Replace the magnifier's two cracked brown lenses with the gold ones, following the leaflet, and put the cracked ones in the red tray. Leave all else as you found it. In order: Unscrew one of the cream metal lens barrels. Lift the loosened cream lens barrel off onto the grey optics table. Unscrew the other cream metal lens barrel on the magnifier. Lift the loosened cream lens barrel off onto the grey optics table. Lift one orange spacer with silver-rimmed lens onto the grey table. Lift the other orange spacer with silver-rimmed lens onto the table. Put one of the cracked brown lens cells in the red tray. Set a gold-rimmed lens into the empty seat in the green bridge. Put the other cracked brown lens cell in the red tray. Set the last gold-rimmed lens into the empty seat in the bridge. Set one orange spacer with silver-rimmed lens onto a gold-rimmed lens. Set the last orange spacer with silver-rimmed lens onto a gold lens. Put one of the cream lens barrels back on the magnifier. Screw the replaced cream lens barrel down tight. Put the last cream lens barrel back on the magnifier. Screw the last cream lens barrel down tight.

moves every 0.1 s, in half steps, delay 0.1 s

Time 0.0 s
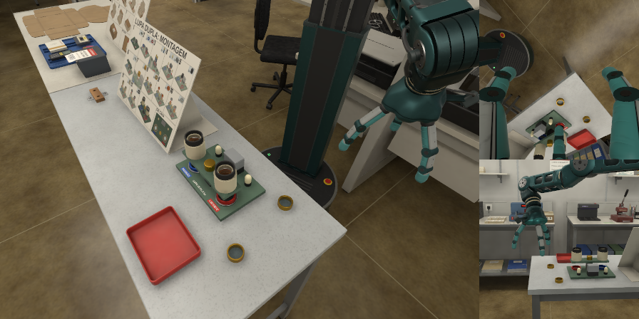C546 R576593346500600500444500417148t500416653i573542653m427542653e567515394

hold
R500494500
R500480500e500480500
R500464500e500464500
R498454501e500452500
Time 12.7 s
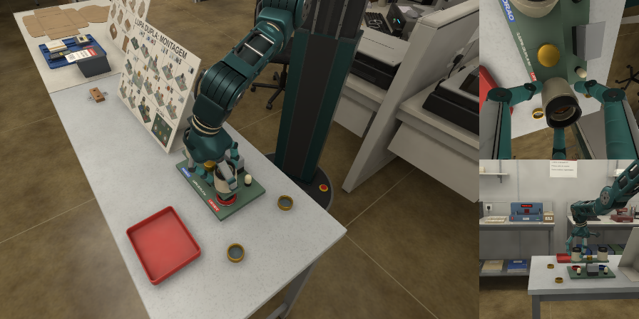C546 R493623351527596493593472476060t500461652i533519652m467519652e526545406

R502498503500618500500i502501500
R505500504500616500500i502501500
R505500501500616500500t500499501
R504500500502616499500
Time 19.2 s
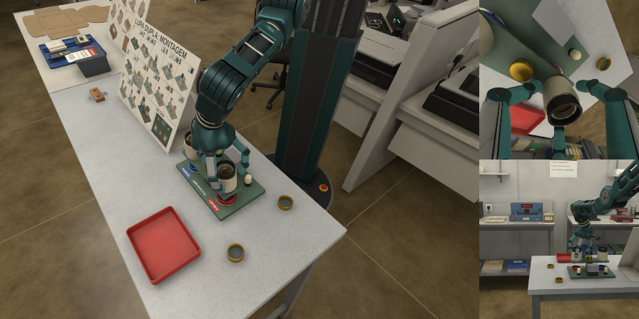C546 R493623351517596478558472424065t500459652i535520653m465520652e526544405

R504498502502618499500
R505500501500616500500
R504500500500616500500
R504500500499616498500
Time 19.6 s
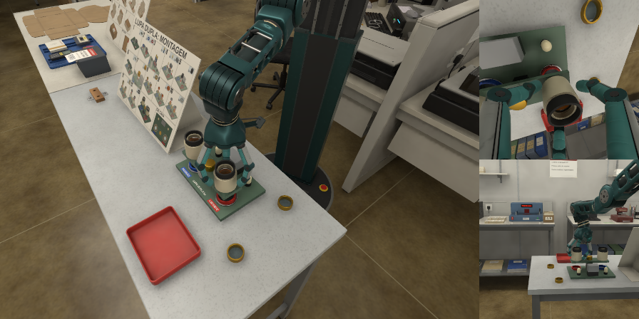C546 R493623351493596473478472406065t500459652i535520653m465520652e525544405

R503498498499618498500
R502500499502618499500
R501500497500616500500
R500500496499618498500
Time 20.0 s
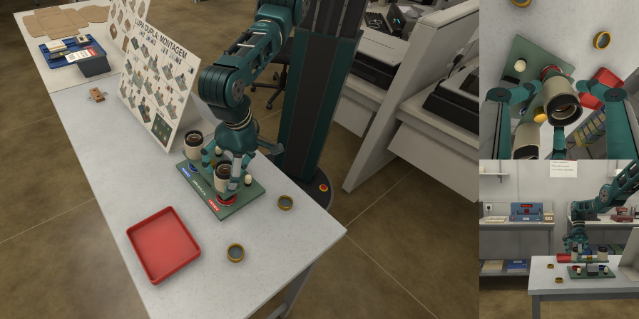C546 R493623351473596491410472467065t500459652i535520653m465520652e525544405

R500500496499618498500
R498498497500616500500
R498500497500616500500
R498500497497618499500t500502500i498499500m502499500
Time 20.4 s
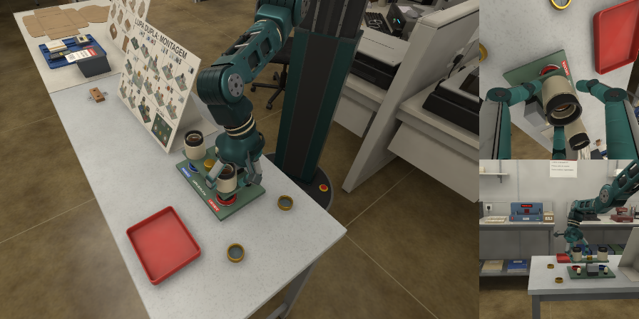C546 R493623350475596512413472540065t500459652i535520653m465520652e525544405

R496500498497618499500i496498499m504498499
R497502499500610500500t500507499i491495498m509495498
R499500498500568500500t500503500i497498500m503498500
Rt500504501i497499501m503498501
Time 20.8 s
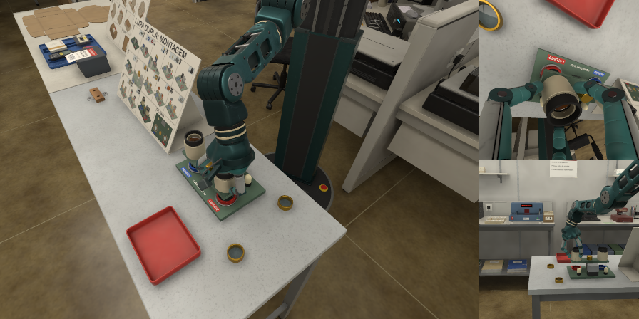C546 R493623350489596526462472588054t500464652i530517652m470517652e525545406

Rt500502500i496498500m503498500
Rt500508498i488493496m512493496
Rt500514495i481489492m518490492
R500500500500500500500i481489492m518490493
hold
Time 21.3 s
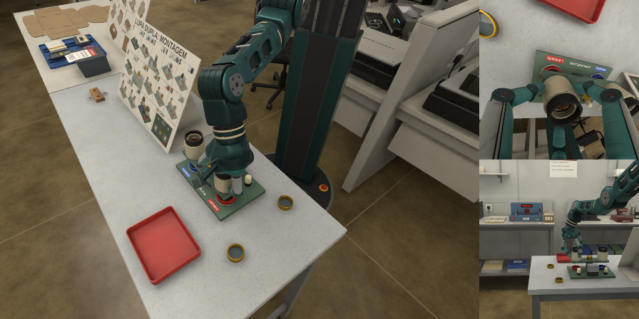C546 R493623350490596525463473589050t500466652i529517652m472516652e526545406

hold
R501500502500452500500
R504500502501402502500
R505500504501382502500
R503500505500382500500
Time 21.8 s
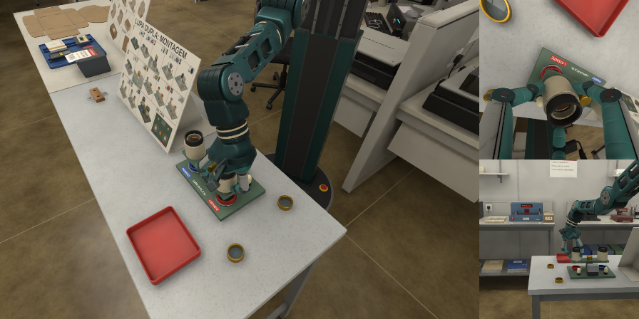C546 R493623350478596518427472563050t500466652i528516652m472516652e526545406

R501500506502382499500
R501498506502382499500
R500500504503382501500
R499500505501384502500
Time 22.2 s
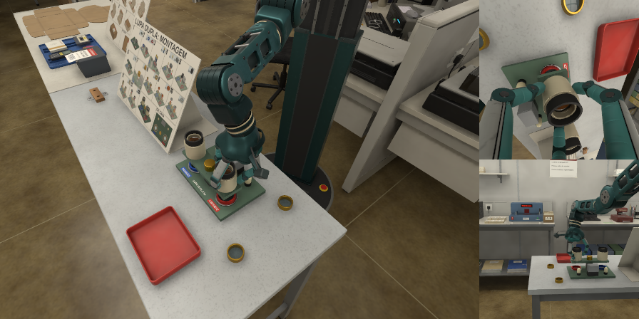C546 R493623351474596492408472473050t500466652i528516652m472516652e525544405

R499498505500384500500
R498500504500382500500
R498500504501382502500
R497498502501382502500
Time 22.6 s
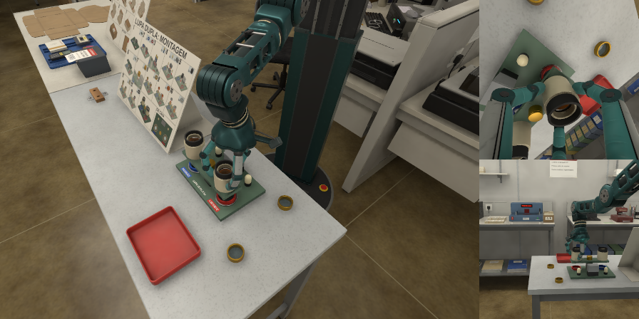C546 R493623351490596474463472412050t500466652i529517652m472516652e525544405

R497500502501382502500
R496500500500384500500
R496500500500384500500
R496500498498382501500
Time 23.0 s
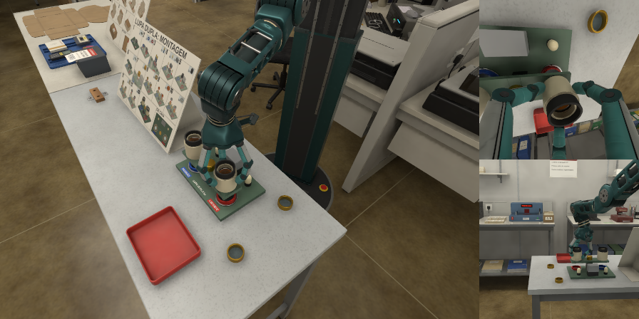C546 R493622351514596476544472415050t500466652i529516652m471517652e525543404

R496500498498382501500
R498500497498382501500i482490492m518491493
R498500497498382501500m518491493
R500500496498382501500t500510497i484492494m516492494
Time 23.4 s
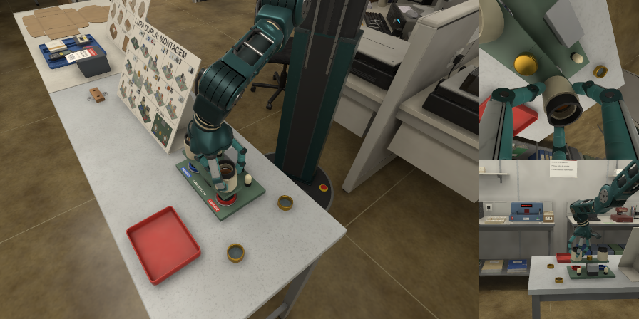C546 R493622351527596492591472470050t500466652i528516652m471517652e526544405

R500500496498382501500t500508498i487494495m513494495
R501500497497390499500t500505499i491496497m509496497
R501500497497432499500t500502499i497499499m503499499
R499500498497476499500t500500499i501500500m500500501
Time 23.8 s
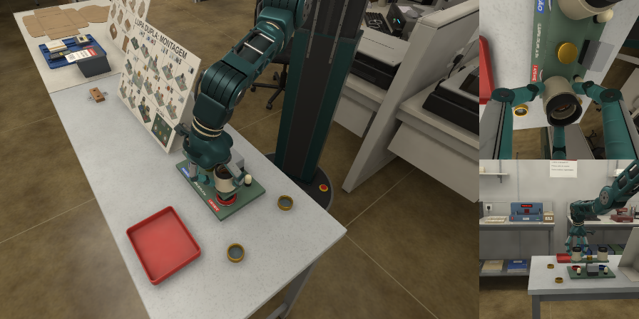C546 R493622351524596514584472546051t500465652i528516652m471517652e526546406

Rt500499500i501501500m499500500
R500500500499508498500
R501500502499550498500t500499500i501501500
R499500503500594500500t500496500i503502500m498501500
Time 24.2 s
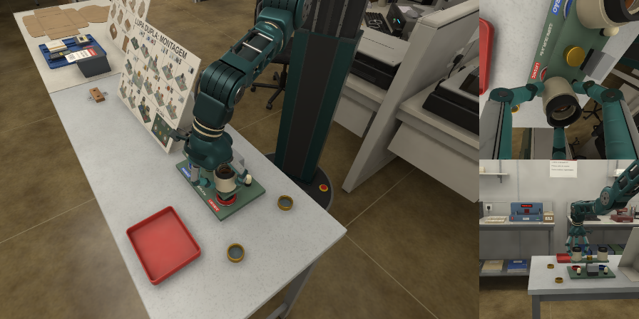C546 R492622351525596513585472544055t500464652i530517652m468518652e526546406

R499500503500614500500t500496500
R501498502500618500500t500498500m498501500
R502498503500618500500i503502500m498501500
R502498503500616500500m498501500
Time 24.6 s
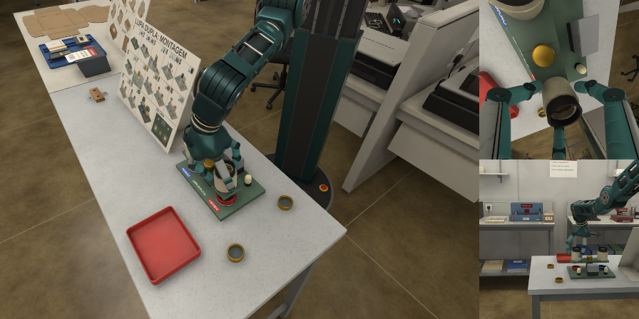C546 R492622351526596490589472465061t500460652i532519652m467519652e526545406

R504500502500616500500t500499500
R505500501500618500500t500499501
R505500501502618499500
R505500501502616499500
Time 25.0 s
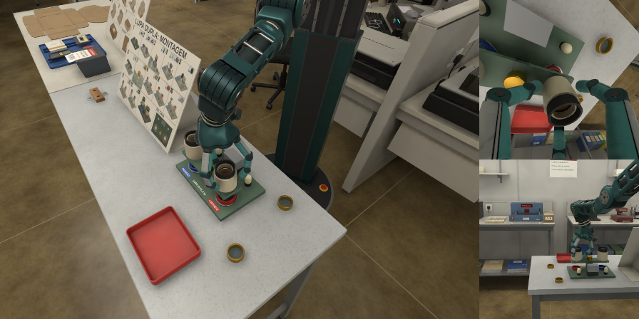C546 R493622351508596473530472409064t500459652i535520652m465520652e526544405

R503500501500616500500
R504500500500618500500
R503498498499618498500
R502498496499616498500
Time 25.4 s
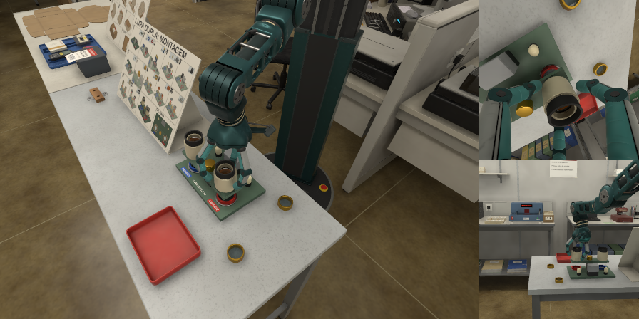C546 R493622351485596477449472419064t500459653i535520652m465520652e525544405

R501500497499618498500
R501500497500618500500
R499500498500618500500
R498500497499616498500
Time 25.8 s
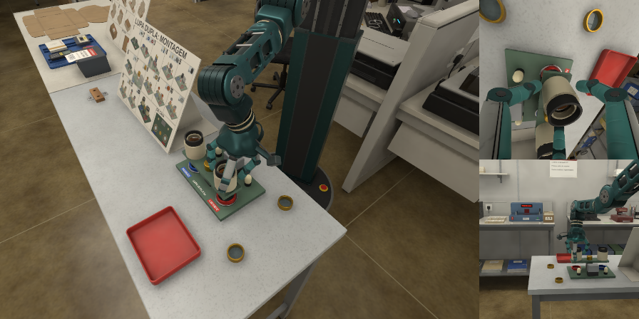C546 R493622351472596497405472488064t500459653i535520652m465520652e525544405

R498500497499618498500
R498500497500618500500t500502500i498499500m502499500
R496502498500616500500t500504499i496498499m505497499
R496502498498608501500t500502500i499499500m501499500
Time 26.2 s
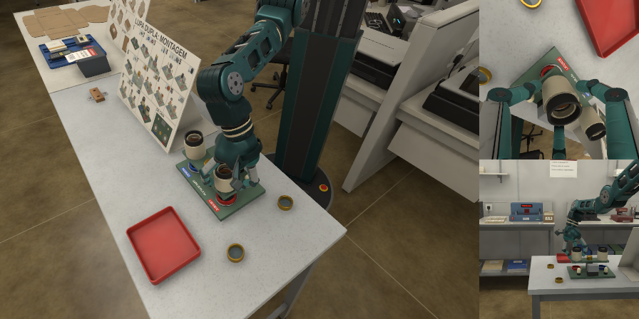C546 R493622350480596520431472566062t500460653i534520652m466520652e525544405

R499500498497568499500t500505500i497498500m504498500
R502500499497524499500i497498501m503498501
Rt500504500
Ri498499500m502499500
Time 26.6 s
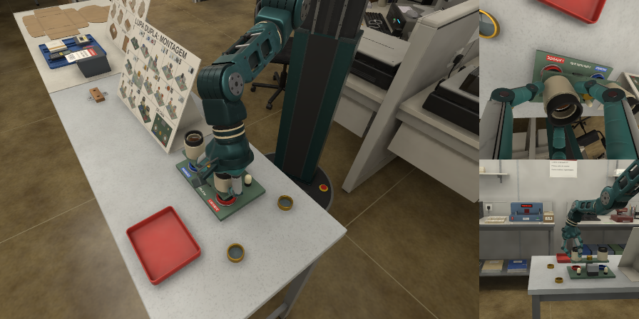C546 R493622350490596525463473589054t500465652i531518652m470517652e526546406

Rt500508498i491495497m509495497
Rt500514495i484491493m516491493
Rt500514495i482490493m517490493
Ri484491494m516491494
hold
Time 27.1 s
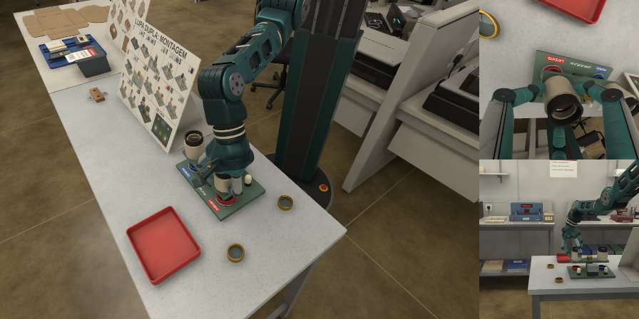C546 R493622350490596525463473589050t500467652i529517652m472516652e526546407

Ri484491494
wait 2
R501498502501452502500
R502498503501404502500
R503498505501386502500
R501498506502384499500
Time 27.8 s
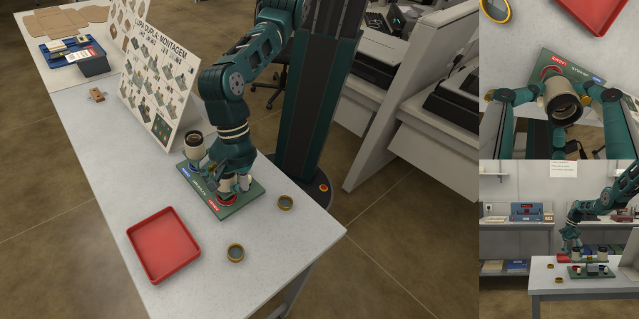C546 R493622350479596518428472564050t500467652i529517652m472516652e526546406

R500498504502384499500i483490494m517491494
R499498505500384500500
R499498505500384500500
R499498505501384502500
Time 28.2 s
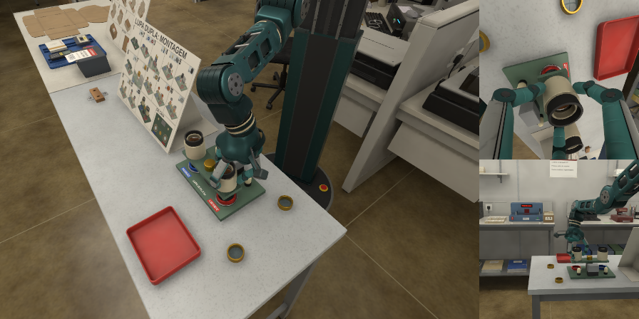C546 R493622351473596495405473486050t500467652i529517652m472516652e525545406

R498498504501384502500
R497498502501386502500
R497498502501386502500t500512496i484491494m515491494
R496498500501384502500
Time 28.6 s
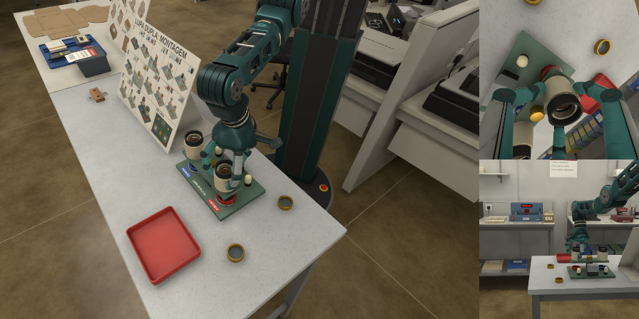C546 R493622351486596476449472418050t500467652i529517652m472516652e525544405

R496498500501384502500
R496498500500384500500i485491494m515492494
R496498498500384500500
R496498498499386503500
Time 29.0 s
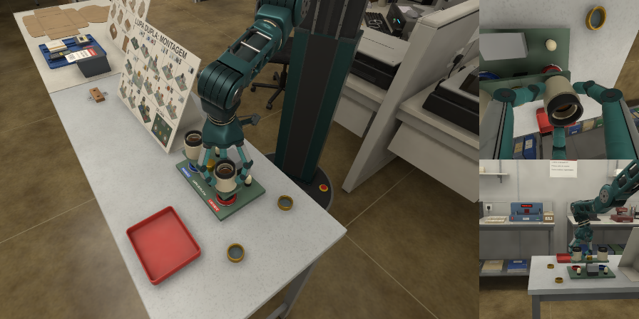C546 R493622351509596474530472409050t500467652i529517652m472516652e525543405

R498498497498386501500
R498498497500386500500
R500498496500384500500
R501498497498386501500i483490493m517491493
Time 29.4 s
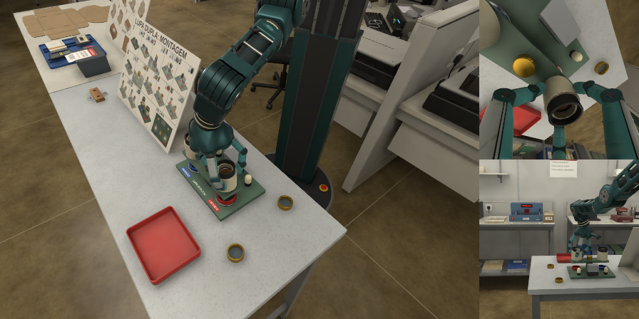C546 R492622351526596490589472463050t500467652i529517652m471517652e525544405

R501496497498394501500t500513496m517491493
R502496499498406501500i482490493m518490493
R502496499499426498500m518490493
R502498499499448498500m517491493
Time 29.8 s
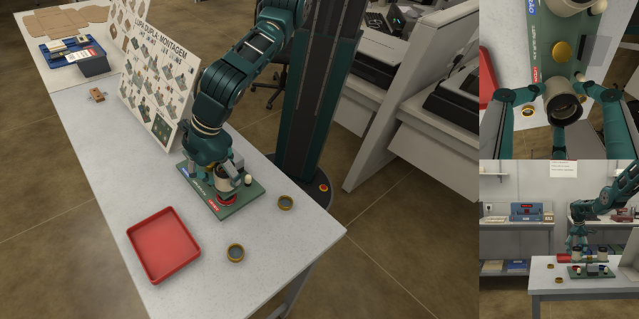C546 R492622351525596510590473534050t500467652i529517652m472516652e526546406

R501496497497472499500
R502494499
hold
hold
